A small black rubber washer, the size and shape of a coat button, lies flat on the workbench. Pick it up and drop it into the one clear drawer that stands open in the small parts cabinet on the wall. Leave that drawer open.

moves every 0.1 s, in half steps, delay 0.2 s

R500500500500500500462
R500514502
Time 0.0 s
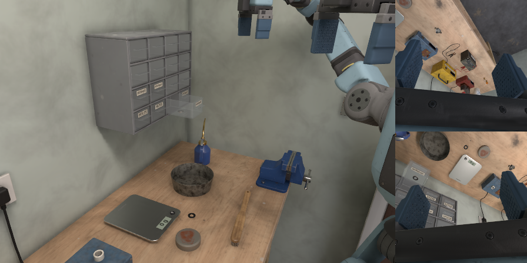C523 R544515463500600500532500405094e616496528 L560513357500600500533500405094e612483273

R500534504500504500500
R500556508500506500500
R501576510500508500500e499540526
R499592512500512500500e498548528
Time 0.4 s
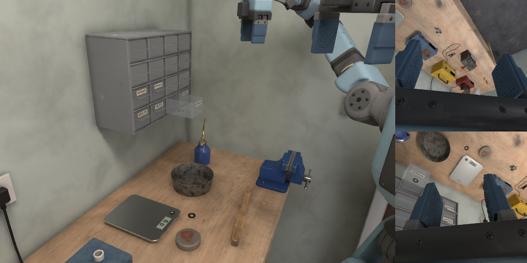C523 R544520464500600500530500405056e616498529 L560513357500600500532500405094e612483273

R497604512500514500500e496554530
R497608510500516500500e495552526
R495608510500518500500e495546522
R494610508500520500500e495538516
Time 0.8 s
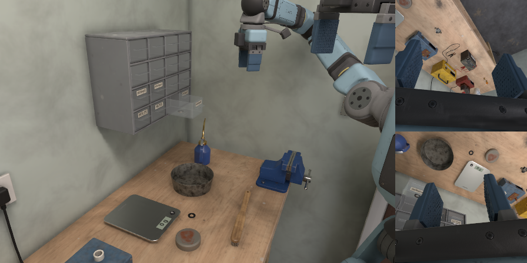C523 R544541466500600500521500402056e615509535 L560513357500600500532500405094e612483273

R492608506500520500500e493526510
R490608503500522500500e488520505
R486606503500522500500e482518505
R482608501500522500500
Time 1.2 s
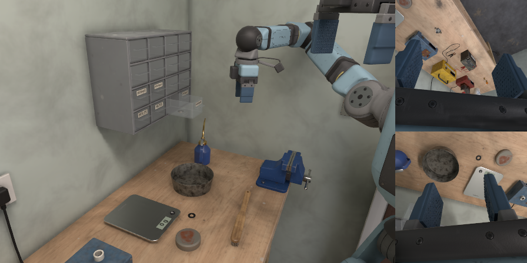C523 R543566468500600500506500400056e613518539 L560513357500600500532500405094e612483273

R478608499500522500500 L500500500
R474606495500522502500
R471604490500522502500
R467598486500522500500
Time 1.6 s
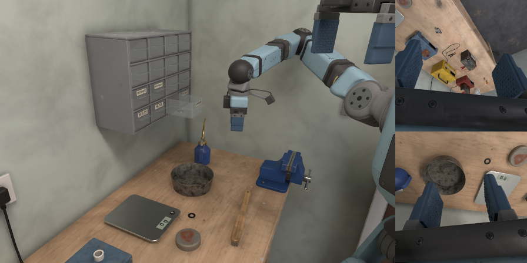C523 R538590468500600500489500401056e606524540 L560513357500600500532500405094e612483273

R463590484500520500500
R459582482500518500500
R459572480500514500500e467688486
R457564478500514502500e470654472
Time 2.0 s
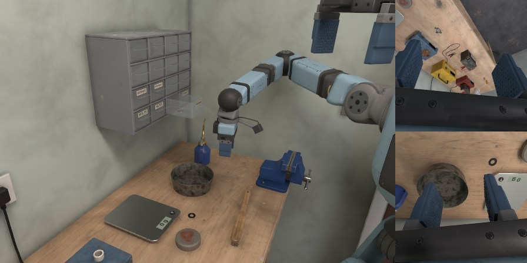C523 R531612465501600500473500404056e595545541 L560513357500600500532500405094e612483272

R450562471502514502500
R440570463502514502500
R434576456500512500500
R436580456500510500500
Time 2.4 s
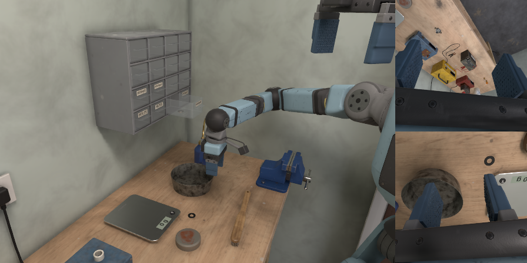C523 R521627459500600500462500407056e587581535 L561513357500600500532500405094e612483273

R446578465500508502500
R461574476
R475564485
R486550491
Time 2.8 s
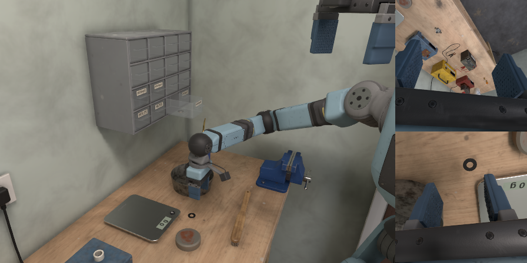C523 R508645450501600500456500410056e579603522 L560513357500600500532500405094e612483273

R492530498
R498512502
hold
R500498500
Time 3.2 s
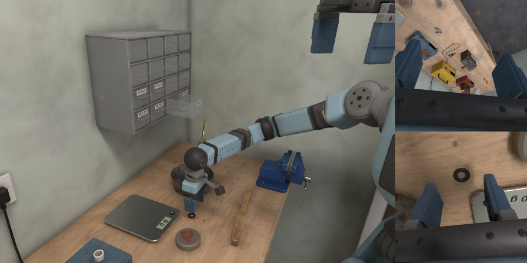C523 R505655448500600500456500410056e578608518 L560513357500600500532500405094e612483273

hold
hold
R492524504500500500480
R488546507e503520486
R490552507e505522486
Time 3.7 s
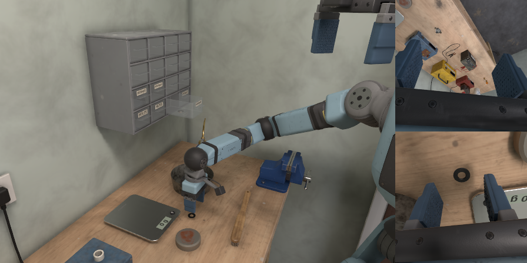C523 R505654448500600500456500410056e578608518 L560513357500600500532500405094e612483273

R494546504e505518490
R498532502
R500518500
R500508498
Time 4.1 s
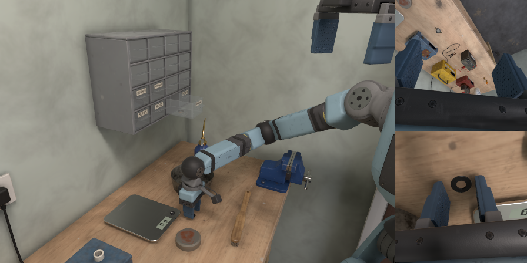C523 R503665450500600500456500410036e579612515 L560513357500600500532500405094e612483272

hold
hold
R500506498500500500497
hold
hold
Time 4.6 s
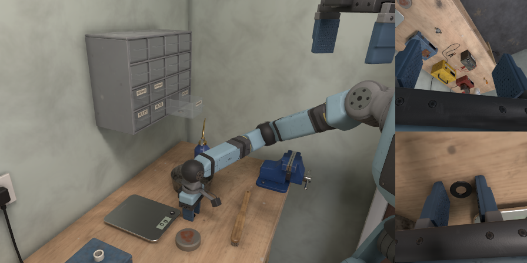C523 R503667450500600500456500410037e579613515 L561513357500600500532500405094e612483273

R500504500500500500497
hold
R500504500500500500497
hold
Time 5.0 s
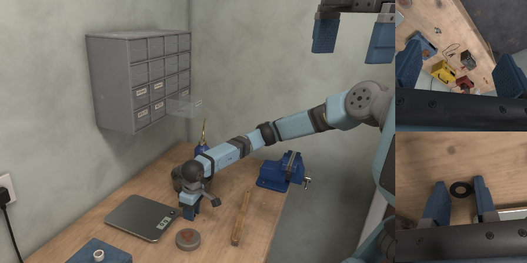C523 R503667450500600500456500410032e579613515 L561513357500600500532500405094e612483272

R500504500500500500497
hold
R500504500500500500497
hold
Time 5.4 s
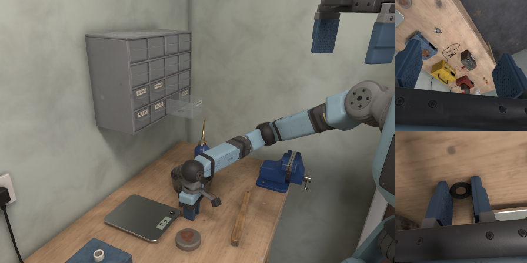C523 R503667450500600500456500410027e579613515 L561513357500600500532500405094e612483273

hold
R500502500500500500496
R500488500500500500508
R500468500
R500440500
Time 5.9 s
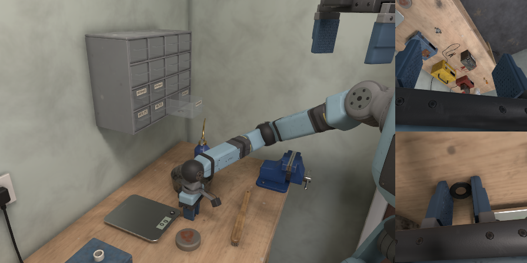C523 R503666450500600500456500410027e579613515 L560513357500600500532500405094e612483273

R502422500
R500422500
R500436500e492484506
R500464500
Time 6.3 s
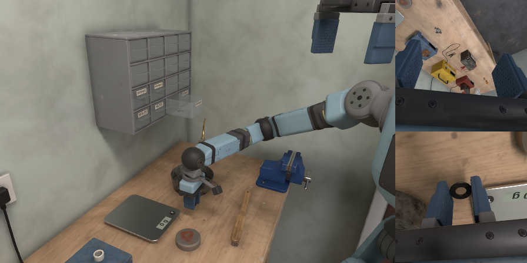C523 R503652450500600500456500410027e577609517 L560513357500600500532500405094e612483273

R498488500
hold
hold
R502482502
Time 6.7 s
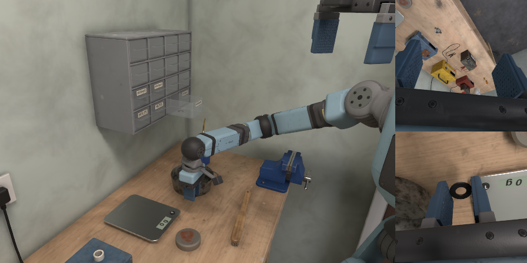C523 R503646450500600500456500410027e576606518 L560513357500600500532500405094e612483273

R504458504500500502500
R506436508502500504500
R509422517504500506500
R512410527506500508500
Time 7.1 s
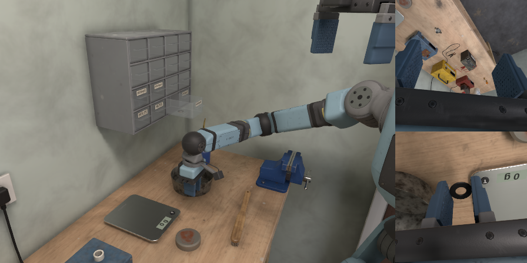C523 R504640450499600500456500410027e576604519 L560513357500600500532500405094e612483273

R518406535505500510500e514450533
R522406541505500512500
R521408545507500512500
R521410549507500514500
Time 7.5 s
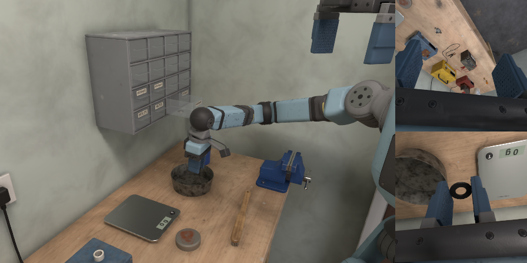C523 R507619457491600504456500410027e577594525 L560513357500600500532500405094e612483273

R521412553507500514500
R521418555507500514500
R519424553507500512500
R515422555507500512500e565330526
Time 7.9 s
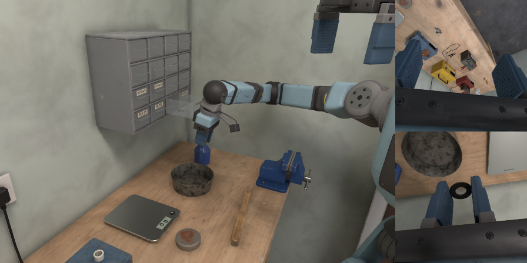C523 R511599468480598509456500410027e585575536 L560513357500600500532500405094e612483273

R512420563507500514500e579328513
R508418569507500514500
R502420572505500512500
R486428575505500510500
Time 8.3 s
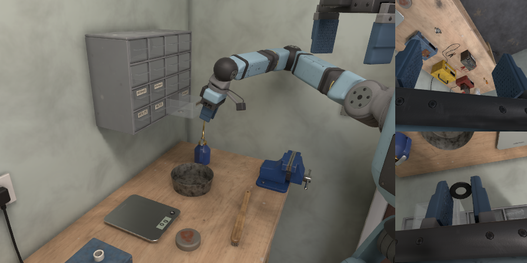C523 R514582481470594515456500410027e600540542 L560513357500600500533500405094e612483272

R466438576506500508500
R444462565504500506500
R431490548
R438518533
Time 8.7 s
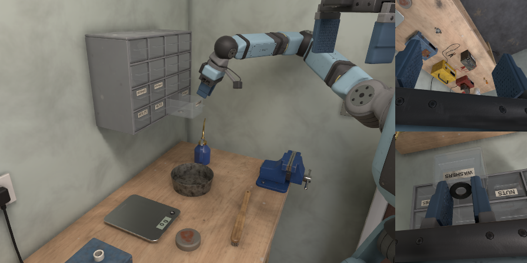C523 R509566498463591518456500410027e612526542 L561513357500600500532500405094e612483272

R457542522
R475550513
R490548505
R496540500
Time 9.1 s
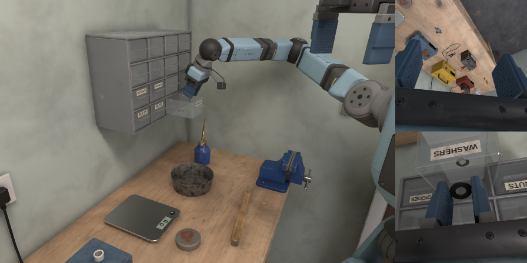C523 R498572504462591518456500410027e605533542 L560513357500600500532500405094e612483273

R498530500
R500518500
R500506500
hold
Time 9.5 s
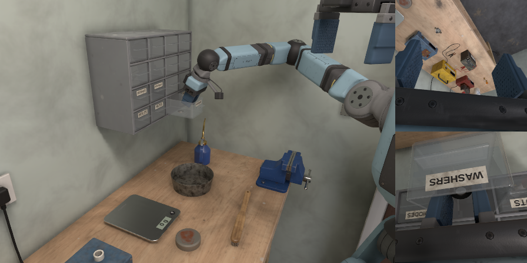C523 R497580505462591519456500410027e603534542 L560513357500600500532500405094e612483272

hold
R500500500500500500513
hold
hold
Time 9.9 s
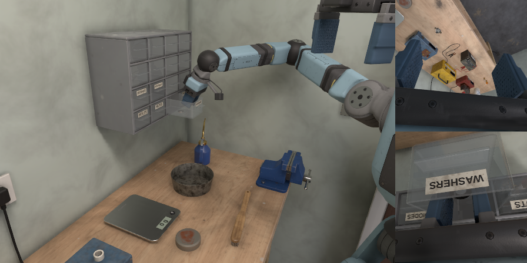C523 R497580505462591519456500410027e603534542 L560513357500600500532500405094e612483272

hold
hold
R500486498
R502466498
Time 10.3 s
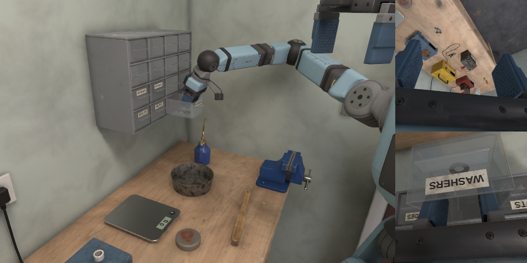C523 R497580505462591519456500410040e603534542 L560513357500600500532500405094e612483272

R506448494
R513434489
R525428477
R538430464e510486499
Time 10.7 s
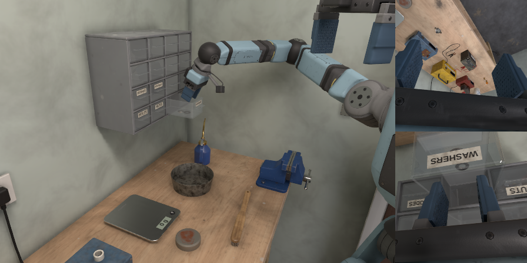C523 R498571504462591519456500410040e604534542 L560513357500600500532500405094e612483273

R549438455
R557452447
R553470451
R542484460
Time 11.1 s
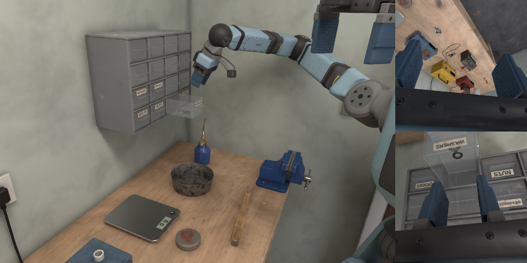C523 R507557495462590519456500410040e607530542 L560513357500600500532500405094e612483273

R523494477
R506500492
hold
hold
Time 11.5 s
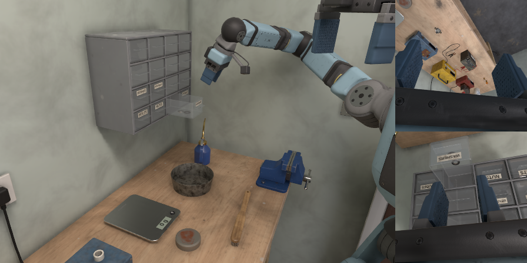C523 R515553488462590519456500410040e610526541 L560513357500600500532500405094e612483273

hold
hold
hold
hold
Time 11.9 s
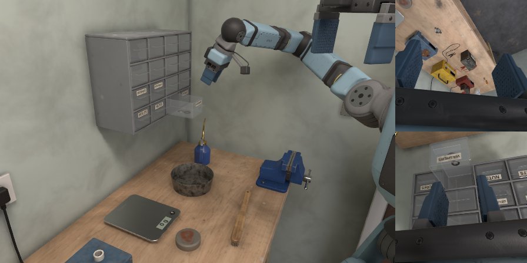C523 R515554488462591519456500410040e610527541 L560513357500600500532500405094e612483273

hold
hold
hold
hold
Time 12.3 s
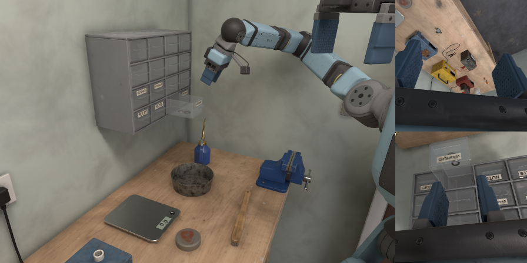C523 R515554488462591518456500410040e610527541 L560513357500600500532500405094e612483272

hold
hold
hold
hold
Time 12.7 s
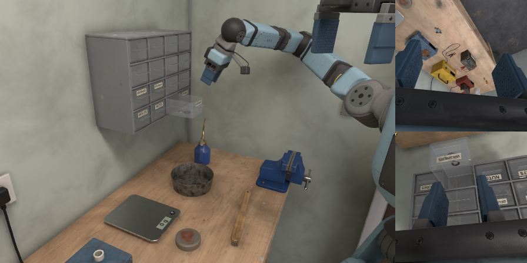C523 R515554488462591518456500410040e610527541 L560513357500600500532500405094e612483272

done
